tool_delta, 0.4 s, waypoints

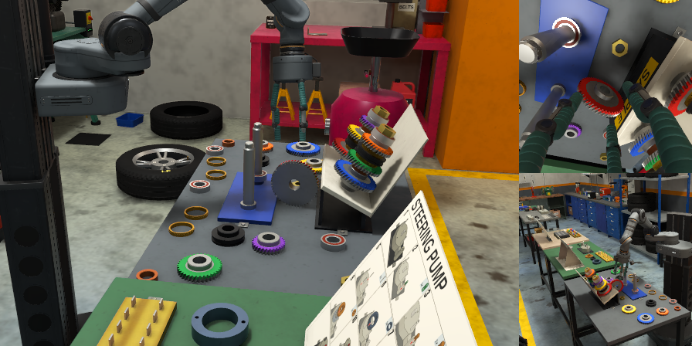R 100 450 1375, 6 97 -23, 57 16 80, 69. Base. Camera 583, 1 38 93, 100 -2 0

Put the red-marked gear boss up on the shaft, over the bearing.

R502518565548485481500 B500500500
